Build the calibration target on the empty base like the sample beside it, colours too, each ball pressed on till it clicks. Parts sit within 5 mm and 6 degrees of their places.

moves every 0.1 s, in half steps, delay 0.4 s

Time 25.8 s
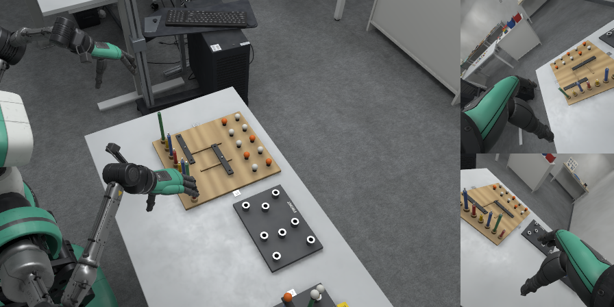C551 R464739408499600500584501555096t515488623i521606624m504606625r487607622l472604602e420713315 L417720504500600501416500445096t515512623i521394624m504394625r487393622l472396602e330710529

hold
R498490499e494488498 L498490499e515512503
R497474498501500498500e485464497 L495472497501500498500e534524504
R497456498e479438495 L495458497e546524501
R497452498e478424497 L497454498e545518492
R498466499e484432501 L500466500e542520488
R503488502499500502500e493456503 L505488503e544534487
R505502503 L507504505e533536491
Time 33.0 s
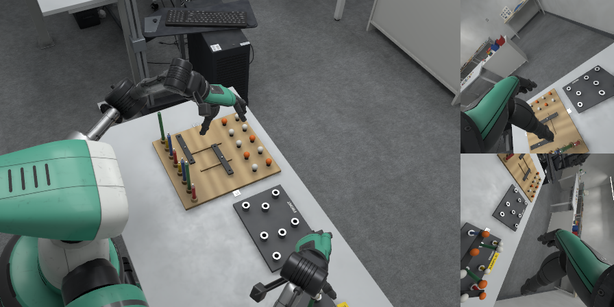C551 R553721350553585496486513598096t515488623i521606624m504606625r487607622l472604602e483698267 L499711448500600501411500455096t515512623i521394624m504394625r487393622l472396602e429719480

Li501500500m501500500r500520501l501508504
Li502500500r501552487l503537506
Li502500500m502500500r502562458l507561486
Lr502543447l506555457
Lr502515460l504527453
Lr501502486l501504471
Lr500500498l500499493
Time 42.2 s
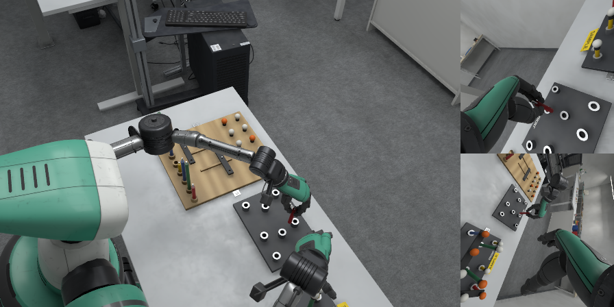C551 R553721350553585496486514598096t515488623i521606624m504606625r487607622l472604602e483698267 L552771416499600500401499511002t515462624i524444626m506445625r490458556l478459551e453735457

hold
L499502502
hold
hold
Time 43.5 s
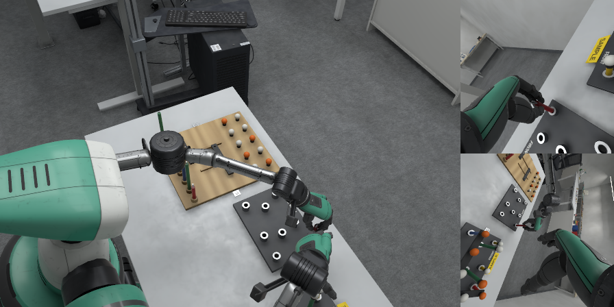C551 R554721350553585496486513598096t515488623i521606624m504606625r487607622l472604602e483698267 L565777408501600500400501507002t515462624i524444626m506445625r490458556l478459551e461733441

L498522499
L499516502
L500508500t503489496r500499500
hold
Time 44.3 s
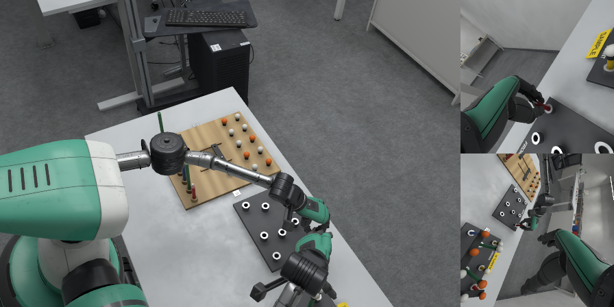C551 R553721350553585496486513598096t515488623i521606624m504606625r487607622l472604602e483698267 L565784408503600499400503507002t515462624i524444626m506445625r490457556l478459551e460736442

Lt500501500i500499500
Lt500501500i500498500m500498500
Lt500502500i500498500m500498500
Lt500503500i500497500m500497500
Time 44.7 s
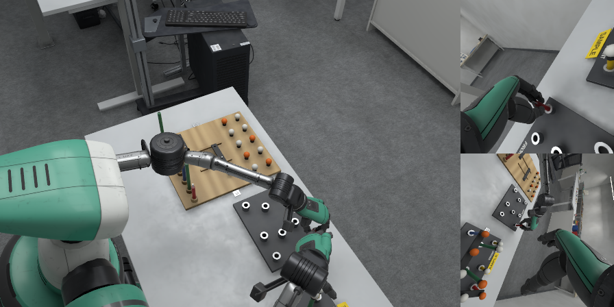C551 R554721350553585496486513598096t515488623i521606624m504606625r487607622l472604602e483698267 L565784408503600499400503507003t516462624i524443626m506446625r490457556l478459551e460736442

Lt500508499i499492499m500491500r500502503l500500502
Lt500512500i499489500m500487501r500503504l500501503
Lr500502506l501502506
Lm500494500l500501504
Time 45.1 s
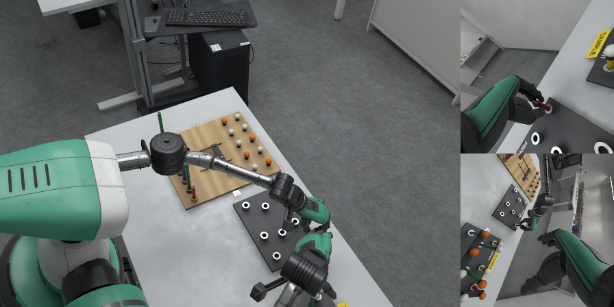C551 R553721350553585496486513598096t515488623i521606624m504606625r487607622l472604602e483698267 L565784408503600499400503507007t516464625i524441626m506444625r490457556l478459551e460736442

Li500499500r500500503
Lr500500502l500500502
Lr500500502
Lr500500502
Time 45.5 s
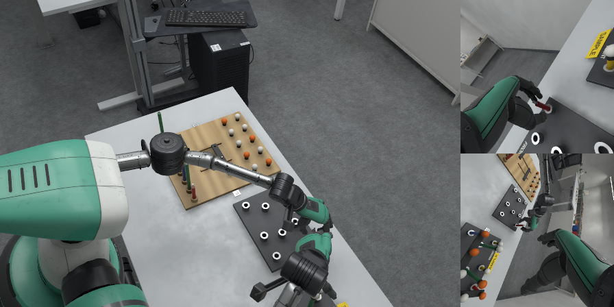C551 R553721350553585496486513598096t515488623i521606624m504606625r487607622l472604602e483698267 L565784408503600499400503507030t515476624i524430626m506431626r490460561l479460555e460736442

Lr500500502l500500502
hold
L500488500
L500466500
L500442500
L499426502
L491426506500502500500e495464514
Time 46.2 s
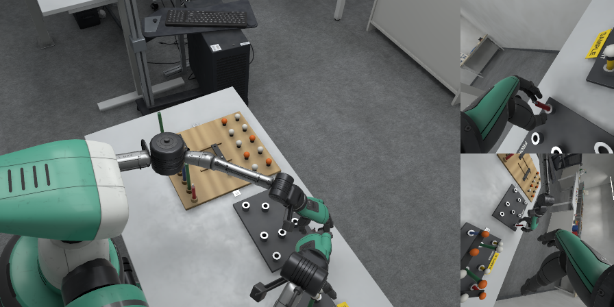C551 R554721350553585496486513598096t515488623i521606624m504606625r487607622l472604602e483698267 L565784408503600499400503507032t515477625i524430626m506430625r490460566l478461559e460736442

L475436512500504500500e484468537
L451454524500510500500
L428470537499516502500
L409480549499520502500
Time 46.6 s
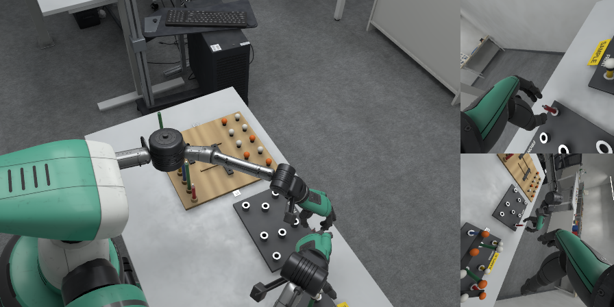C551 R554721350553585496486513598096t515488623i521606624m504606625r487607622l472604602e483698267 L565774408503600499400503507032t515477625i524430626m506430625r490460566l478460559e460732443

L400486552500522503500
L397486552500522503500e422504590
L397486552500522503500e419500580
L397484552500522503500
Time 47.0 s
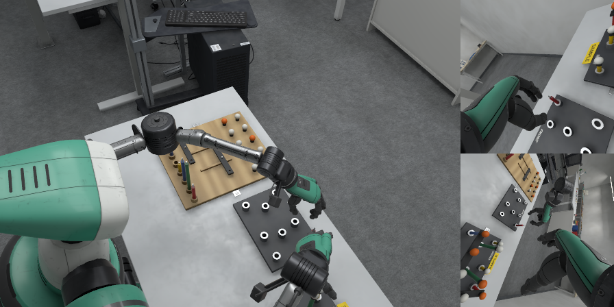C551 R554721350553585496486513598096t515488623i521606624m504606625r487607622l472604602e483698267 L554764414503600499401503515032t515477625i524430626m506430625r490460566l478460559e455728454

L397484552500522503500
L397484552500522503500
L397484552500522503500
L397484552499522504500
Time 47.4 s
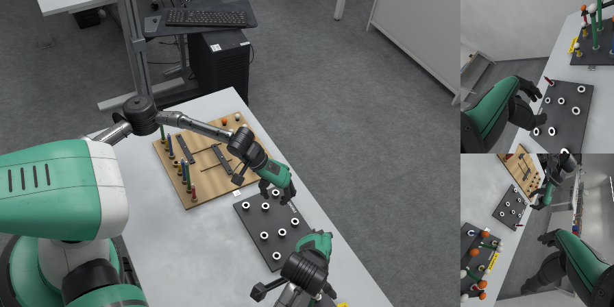C551 R554721350553585496486513598096t515488623i521606624m504606625r487607622l472604602e483698267 L536761423503600500404503528032t515477625i524430626m506430625r490460566l478460559e439729473

L397484552499522504500
L397486552500524503500e401494526
L397486552500524503500
L397484552500522503500
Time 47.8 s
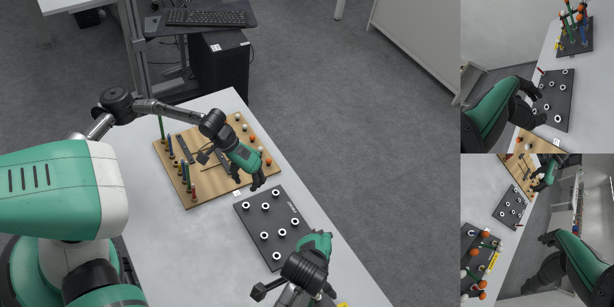C551 R553721350553585496486513598096t515488623i521606624m504606625r487607622l472604602e483698267 L513758435502600500410502544032t515477625i524430626m506430625r490460566l478460559e421731484

L397484552500522503500
L404486550500522503500
L415488545500520503500
L437502534500514503500
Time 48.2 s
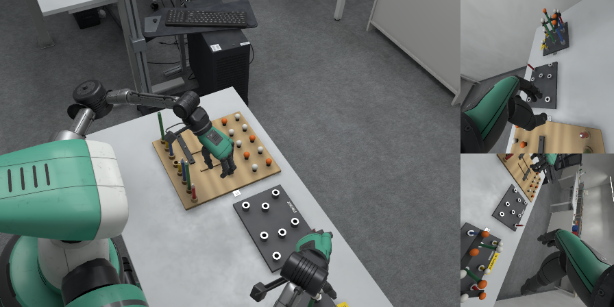C551 R554721350553585496486513598096t515488623i521606624m504606625r487607622l472604602e483697267 L495755444501600500417501556032t515477625i524430626m506430625r490460566l478460559e401730490

L463522521499508502500
R500500500 L484530508
L496520502
hold
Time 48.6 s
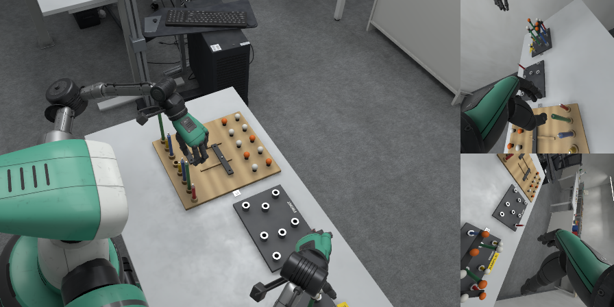C551 R553721350553585496486513598096t515488623i521606624m504606625r487607622l472604602e483697267 L473752454500600501427500568032t515477625i524430626m506430625r490460566l478460559e382729490

hold
hold
L500518500t500494500i500507500m500505501
L500538500502500501500
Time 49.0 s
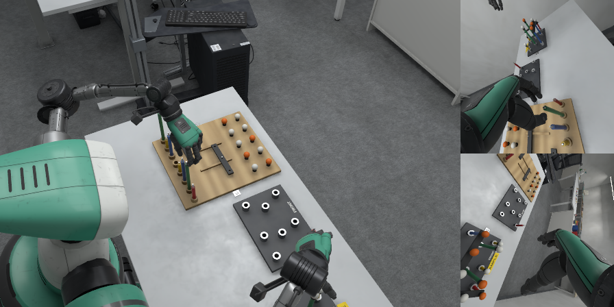C551 R553721350553585496486513598096t515488623i521606624m504606625r487607622l472604602e483697267 L470757456500600500428500570032t515477625i524430626m506430625r490460566l478460559e375729489

L499548502i500507500m500505500
L499542502t500495500i500507500m500506500
L498526499t500496500i500507500m500506500
L498510499t500496500i500507500m500506500
Lt500495500i500507499m500506499
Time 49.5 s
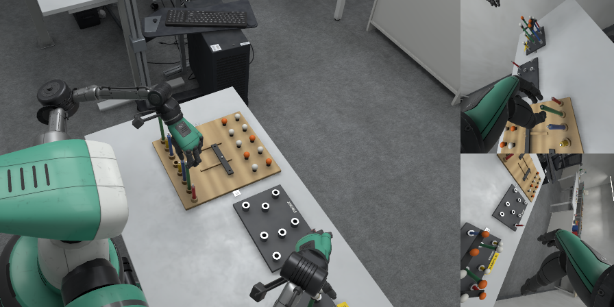C551 R553721350553585496486513598096t515488623i521606624m504606625r487607622l472604602e483697267 L470761456499600501428499570022t515472625i524436626m506434626r490460566l478460559e375729489

L500498500t499495500i500507499m500506499
Lt499495500m500506500
Lt500498499i500501499m500501499
Lt501493497i499501499m500502498r500500499l501500499
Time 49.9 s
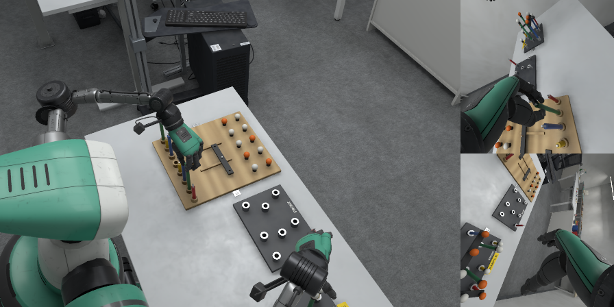C551 R553721350553585496486513598096t515488623i521606624m504606625r487607622l472604602e483697267 L470766456499600501428499570011t516468625i524444626m506441626r490460566l478460559e374730489

Lt501488496i499503499m499504497r500500497l501500497
Lt501488496i499504498m499505497
Li499505498m499506497r500500497
Lm500507497r500500497l500500498
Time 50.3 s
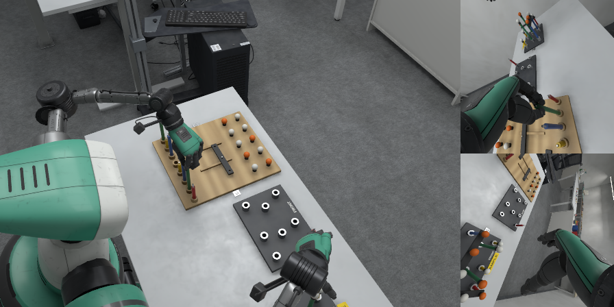C551 R553721350553585496486513598096t515488623i521606624m504606625r487607622l472604602e483697267 L470766456499600501428499570005t515466625i524448625m507444626r490460566l478460559e374730489

Ll500500498
L500494500r500500497l500499498
L500486500r500500497l501499498
L500470500
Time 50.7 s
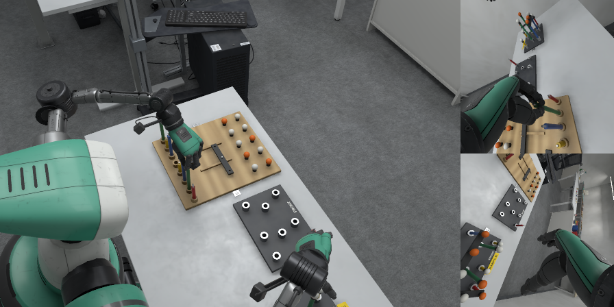C551 R553721350553585496486513598096t515488623i521606624m504606625r487607622l472604602e483697267 L470766456499600501428499570002t516463624i524449625m506443625r490460562l479460556e374730489

L500452500r500499498l500499498
L501430498
L507418497
L537430489r499499498l500499498e556490510
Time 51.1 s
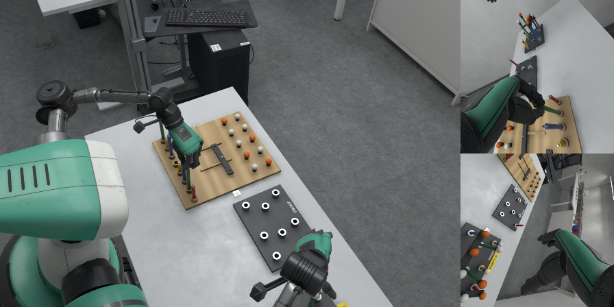C551 R553721350553585496486513598096t515488623i521606624m504606625r487607622l472604602e483697267 L470765456499600501428499570002t516463624i524449625m506443625r490460559l479460554e374730489

L568454479
L593482472500500500500
L602504469t500491497r500498499
L603514468
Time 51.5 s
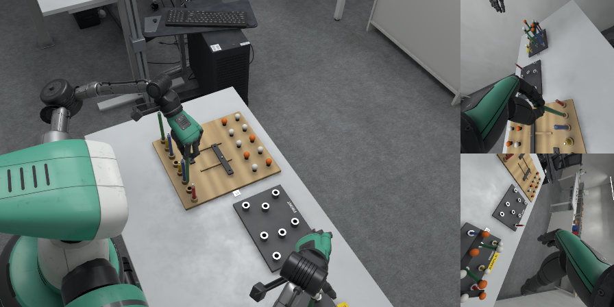C551 R553721350553585496486513598096t515488623i521606624m504606625r487607622l472604602e483697267 L471750456500600501428499570002t516463624i524449625m506443625r491459558l479459552e378729489

L603516468
L603516468
L605514469
L605514469e592496462
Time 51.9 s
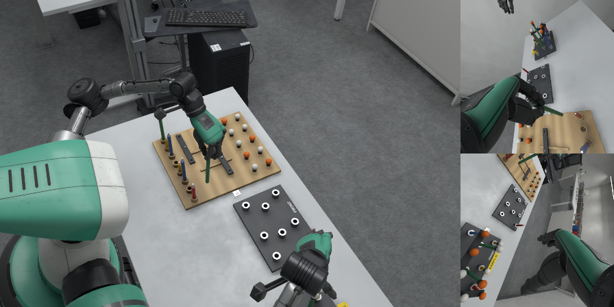C551 R554721350553585496486513598096t515488623i521606624m504606625r487607622l472604602e483698267 L487747451499600501428499570002t516463624i524449625m506443625r490458556l478458551e397728490

L605516469e590492456
L602516469
L593520472
L560530484
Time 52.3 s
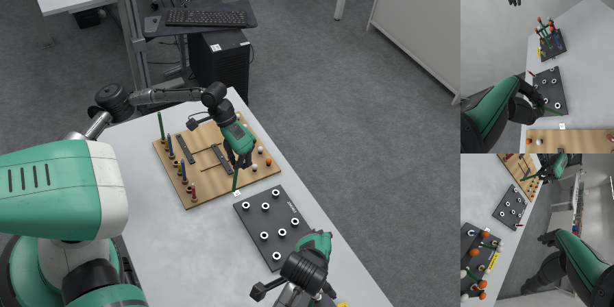C551 R553721350553585496486513598096t515488623i521606624m504606625r487607622l472604602e483698267 L511750444499600501428499570002t516463624i524449625m506443625r490457555l478458550e418730486

L526538494i499503499m499508496
L506528502
hold
hold
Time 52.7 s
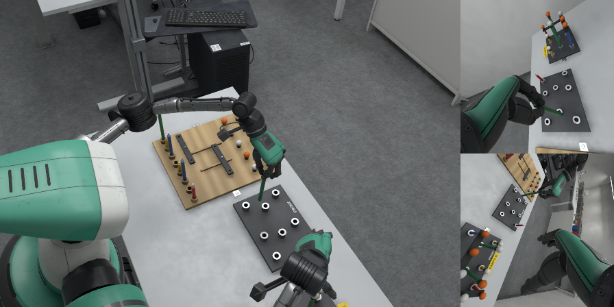C551 R554721350553585496486513598096t515488623i521606624m504606625r487607622l472604602e483698267 L530754438499600501429499570002t516463624i524449625m506443625r490457555l478458550e436728476

hold
Ll501501502
Lm500506497
hold
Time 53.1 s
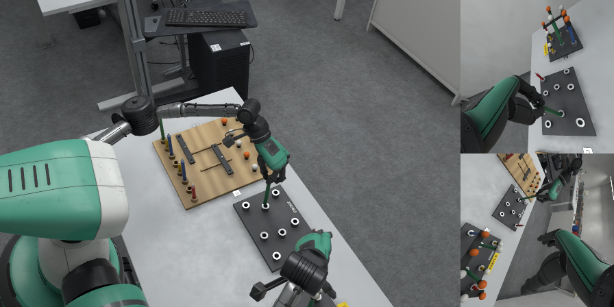C551 R553721350553585496486513598096t515488623i521606624m504606625r487607622l472604602e483698267 L532758438499600501428499570002t516463624i524449625m506444625r490457555l478458550e438731474

Ll501501501
hold
hold
hold
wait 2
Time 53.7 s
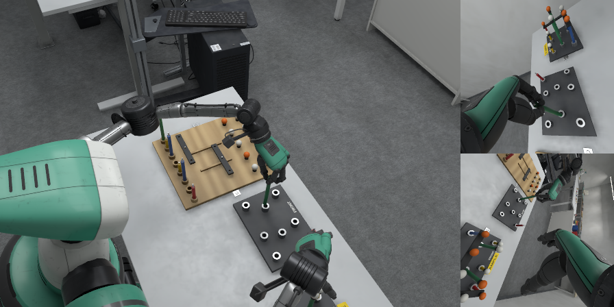C551 R553721350553585496486513598096t515488623i521606624m504606625r487607622l472604602e483698267 L532758438500600501428499570002t516463624i524449625m506444625r490457556l479459552e438731474

L496500499498500496500
L492502497495500494500
L494504498496500495500
L498504499
L500508500
L500512500
L500520500
L499524502
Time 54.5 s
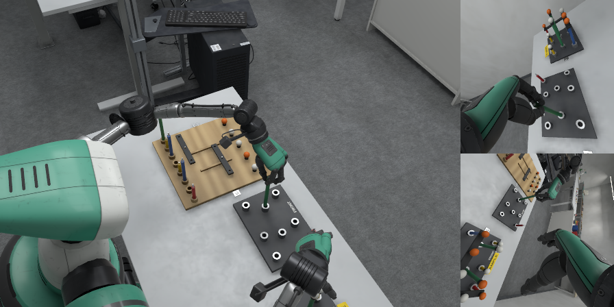C551 R553721350553585496486513598096t515488623i521606624m504606625r487607622l472604602e483698267 L532759437502600499428503570002t516463624i524449625m506443625r490457556l479459552e436732475

L497522500
L498516499
hold
L500502500
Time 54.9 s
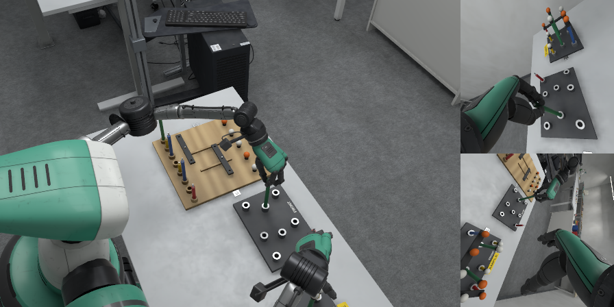C551 R553721350553585496486513598096t515488623i521606624m504606625r487607622l472604602e483698267 L532762437503600499428503570002t516463624i524449625m506443625r490457556l479459552e436733476

hold
hold
hold
Lt500495499i500502500m500503499l500501500
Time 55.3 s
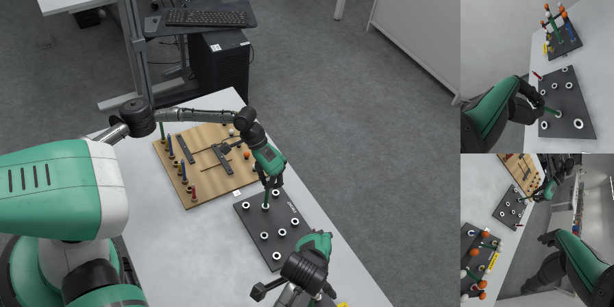C551 R553721350553585496486513598096t515488623i521606624m504606625r487607622l472604602e483698267 L532765437503600499428503570002t516463624i524449625m506444625r490457556l479459552e435735476

Lt500499500i500501500m500501500l500500501
Lt500501500i500499500m500499500l500499500
Lt500501500i500498500m500498500l500499500
Lt500502500i500497500m500498500
Lt500503500i500496500m500497500
Lt500509500i500486500m500491500r500502504l501501502
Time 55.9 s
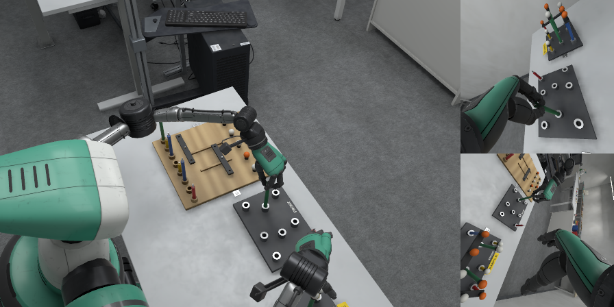C551 R553721350553585496486513598096t515488623i521606624m504606625r487607622l472604602e483698267 L532765437503600499428503570003t515464624i524449625m506443625r490457556l479460552e435735476

Lt500511500i500484500m500489500l501501504
Lr500502507l500501504
Lm501496500r500500504
Lr500500504l500500502
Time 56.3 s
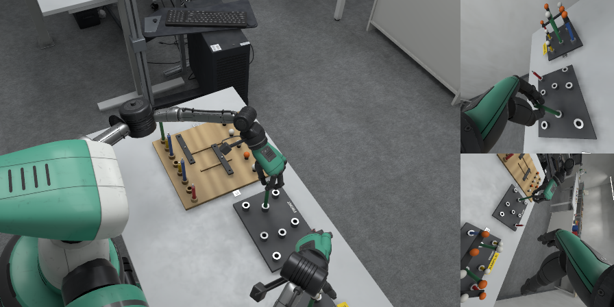C551 R553721350553585496486513598096t515488623i521606624m504606625r487607622l472604602e483698267 L532765437503600499428503570008t515466624i524446625m506440625r490457556l478459552e435735476

Lr500500502
Lr500500502l500500502
Lr500500502
L500488500
